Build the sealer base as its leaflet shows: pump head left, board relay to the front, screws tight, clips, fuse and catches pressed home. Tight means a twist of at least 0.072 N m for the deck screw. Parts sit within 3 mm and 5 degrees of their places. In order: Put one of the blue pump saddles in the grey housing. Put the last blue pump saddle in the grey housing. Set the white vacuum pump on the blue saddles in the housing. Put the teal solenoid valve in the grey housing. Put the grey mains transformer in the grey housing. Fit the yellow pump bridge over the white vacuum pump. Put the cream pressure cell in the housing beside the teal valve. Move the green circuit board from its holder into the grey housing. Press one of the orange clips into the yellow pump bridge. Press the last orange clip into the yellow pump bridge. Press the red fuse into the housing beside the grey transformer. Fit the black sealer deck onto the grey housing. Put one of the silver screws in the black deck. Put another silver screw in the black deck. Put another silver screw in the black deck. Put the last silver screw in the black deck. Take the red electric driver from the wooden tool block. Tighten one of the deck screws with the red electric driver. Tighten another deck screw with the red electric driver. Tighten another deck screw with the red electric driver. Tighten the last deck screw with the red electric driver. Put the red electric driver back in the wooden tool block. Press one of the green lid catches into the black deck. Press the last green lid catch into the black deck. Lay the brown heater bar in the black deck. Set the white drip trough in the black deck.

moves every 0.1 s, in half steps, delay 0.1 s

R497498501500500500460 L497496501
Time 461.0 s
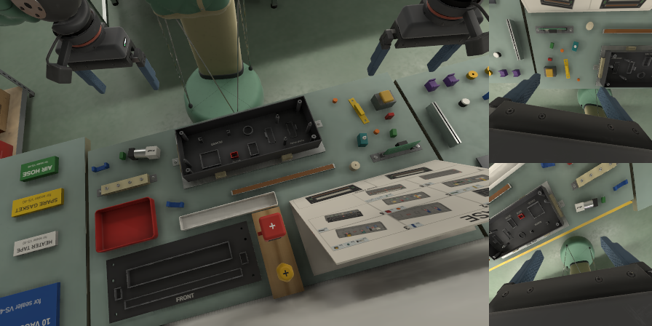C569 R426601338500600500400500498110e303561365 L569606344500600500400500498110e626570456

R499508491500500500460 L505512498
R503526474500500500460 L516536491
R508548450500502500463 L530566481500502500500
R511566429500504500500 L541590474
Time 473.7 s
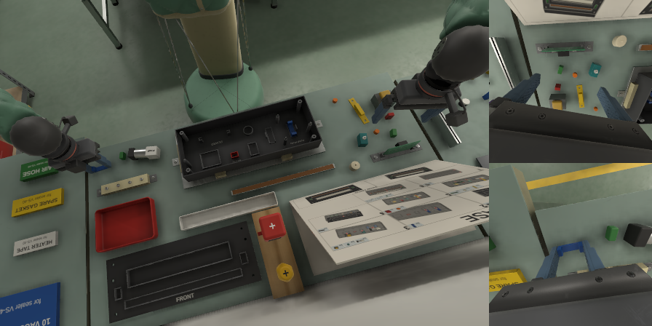C569 R372663314500600500595500531045e271591389 L584642334500600500400500501110e626575454

R497498501500500500490
R497494501500500500490
R499476502498498499500
R506454502498494499500
R531436507500486500500e519474477
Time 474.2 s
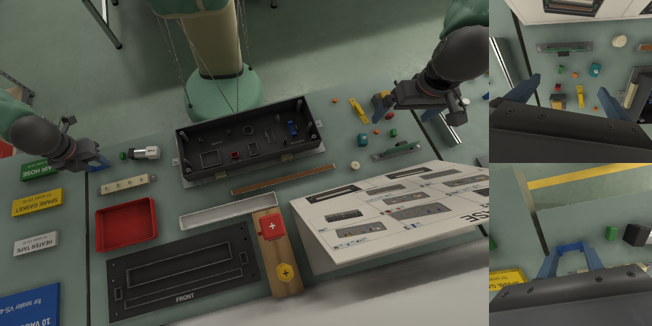C569 R372661314500600500595500531045e271591389 L584642334500600500400500501110e626575454

R564426512502478501500e539470457 Le497496486
R596438518500470500500e558476440
R615462523500464500500e572490430
R623480523500462500500e582498426
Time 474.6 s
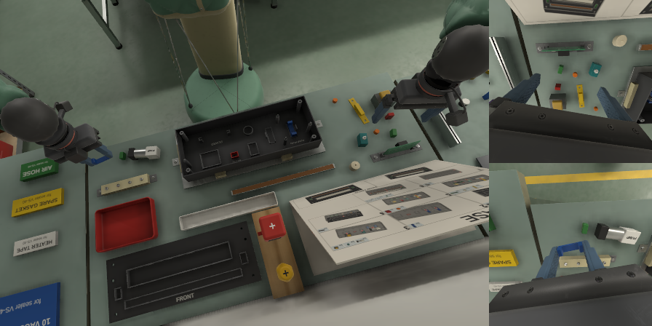C569 R385648316500600500589500545045e277585383 L584642334500600500400500501110e626575454

R623492523500460500500e590502426
R627496525500456500500e597506427
R627496525501456498500e600506430
R625496524501456498500e604506436
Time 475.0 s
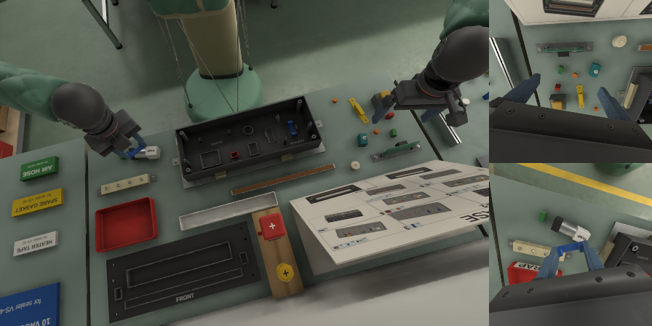C569 R412646321499600500571501570045e295584368 L584642334500600500400500501110e626575454

R629498525500452500500e612506436
R628498523498452499500e615508442
R626498522499454497500e616506449
R625496524501454498500
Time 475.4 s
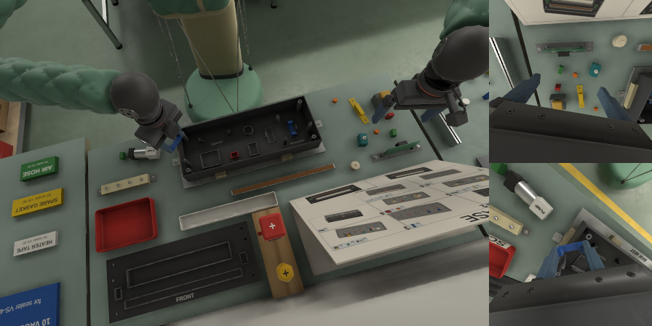C569 R439646326499600500544500590045e317584356 L584642334500600500400500501110e626575454

R623496523500454500500
R625498524498456499500
R627500525499458497500
R625502524501462498500
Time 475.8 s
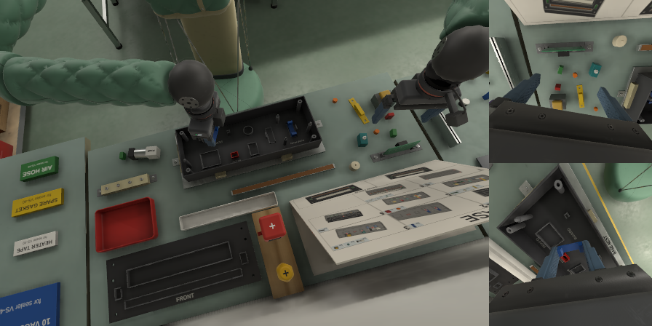C569 R467646330499600500511500599045e342584347 L584642334500600500400500501110e626575454

R623508523500464500500
R617522523498466499500
R603536520499472497500
R564544512499482497500
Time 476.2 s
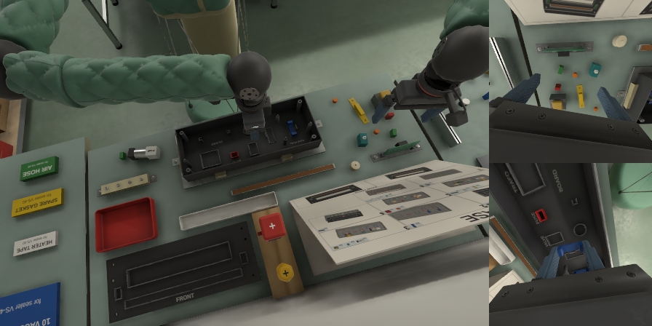C569 R494649335499600500484500599045e368586344 L584642334500600500400500501110e626575454

R523542506499490497500
R501526503
hold
hold
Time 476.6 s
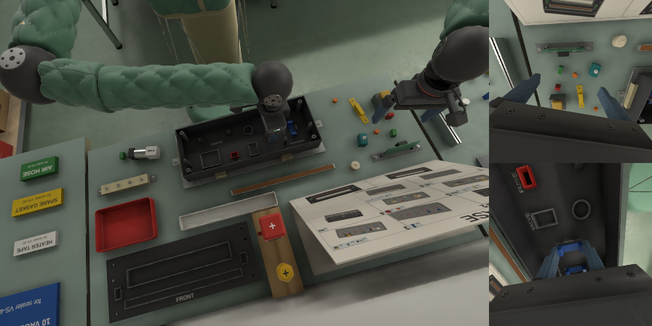C569 R502657336500600500475500597045e376591344 L584642334500600500400500501110e626575454

hold
R501498498
R499498496501502503500
R499502497
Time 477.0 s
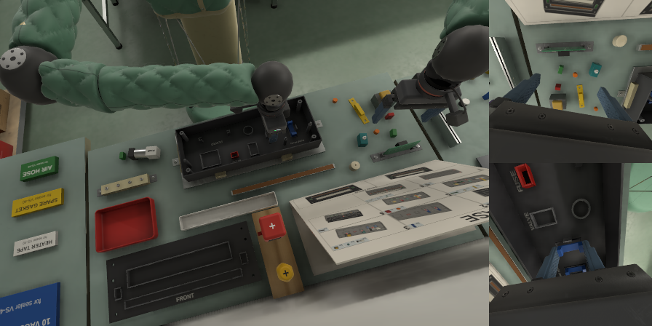C569 R503657337500600500475500597045e376591344 L584641334500600500400500501110e626575454

R497506501
R497510501
R497510501
R499506502
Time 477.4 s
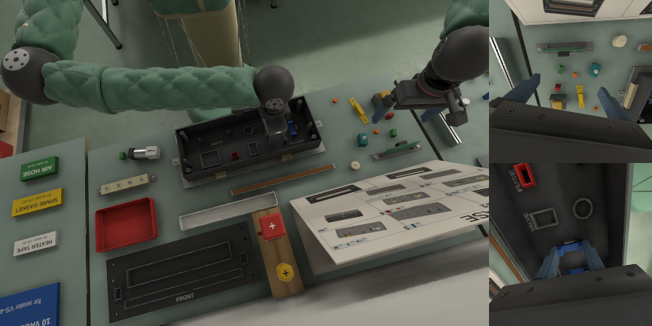C569 R503659336499600500476499597045e377592344 L584642334500600500400500501110e626575454

hold
hold
hold
R497498501500500500512
hold
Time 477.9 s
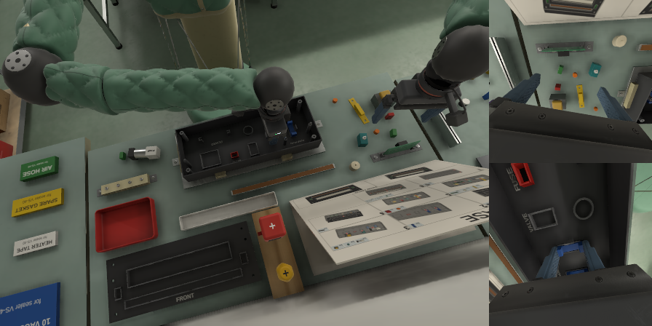C569 R503660336499600500476500597045e377593344 L584641334500600500400500501110e626575454

hold
R499496502
hold
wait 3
R497478501
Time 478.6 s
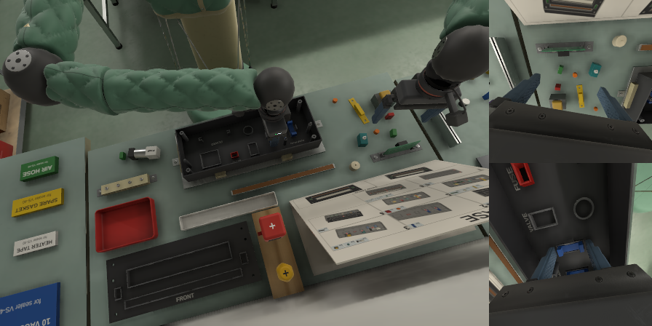C569 R503660336499600500476499597057e377593344 L584641334500600500400500501110e626575454

R493456502
R469438497500502500500
R438434495500504500500
R407452492500506500500
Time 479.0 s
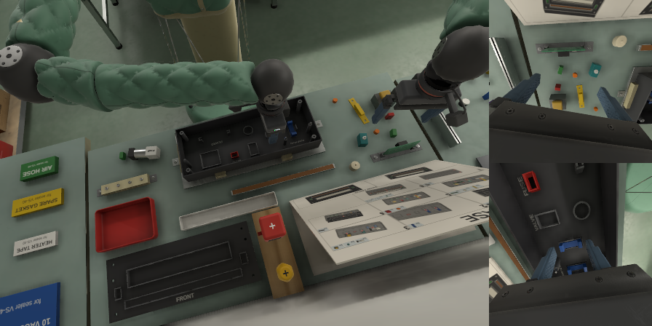C569 R500653335499600500476499597057e374589344 L584642334500600500400500501110e626575454

R385476488500508500500e402486505
R378492486500508500500
R375496487500508500500
R375498487502508501500
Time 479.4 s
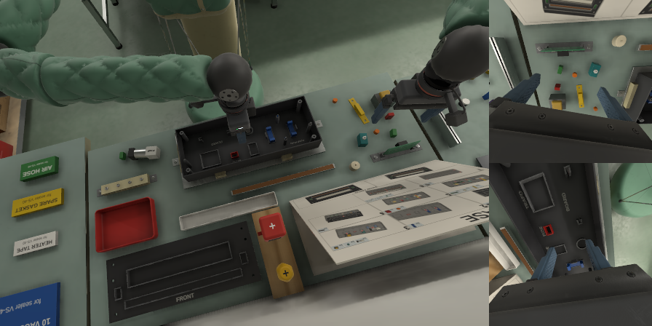C569 R481647333499600500481500598057e353584345 L584641334500600500400500501110e626575454

R375496487502508501500
R375496487500508500500
R373496486500508500500
R373498486500508500500
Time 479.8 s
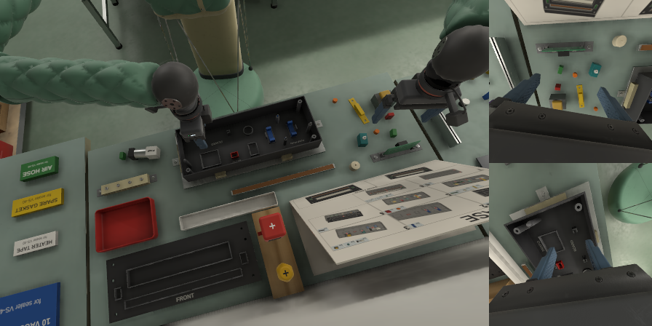C569 R452646329500600500487500599057e327584351 L584641334500600500400500501110e626575454

R375498487500508500500e401500545
R379502488499506502500e411498546
R383504487499506502500e416502548
R414514492e445512535
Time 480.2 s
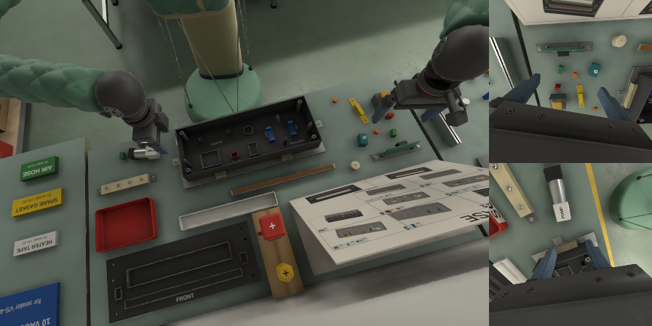C569 R425647326500600500492500600057e304584362 L584641334500600500400500501110e626575454

R443522494500504500500e464514523
R475516499e491514507 Le497500486
R491504501e503506497
Re508504495 Le497496484
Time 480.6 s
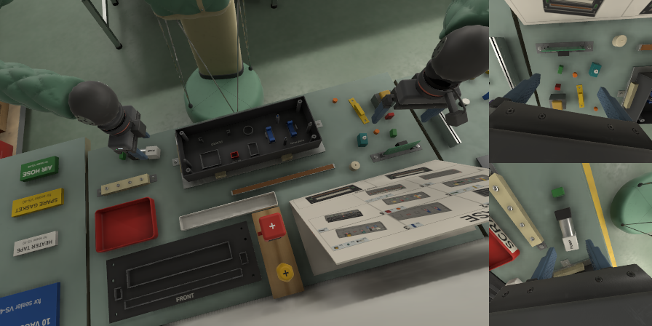C569 R412651325500600500495500600057e294586369 L584642334500600500400500501110e626576454

hold
hold
hold
R498520499501500498489
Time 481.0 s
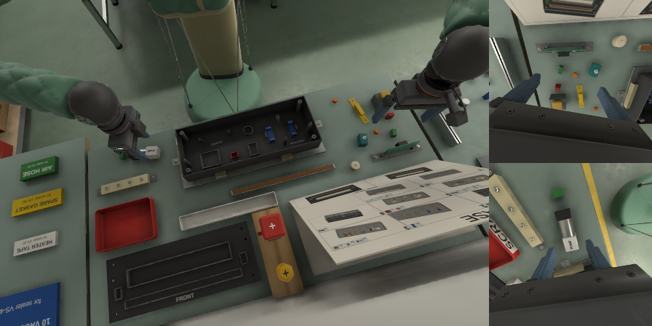C569 R412651325499600500495500600057e294586369 L584642334500600500400500501110e626576454

R498540499
R497550501
R499538502
R499522502
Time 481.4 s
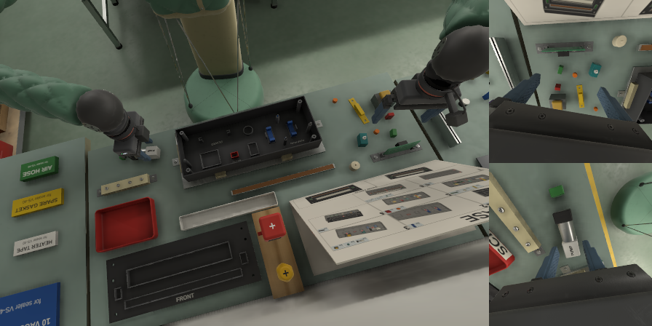C569 R412658324500600500495500600046e294589369 L584642334500600500400500501110e626576454

R499504504
R499498504
hold
R497498501500500500460
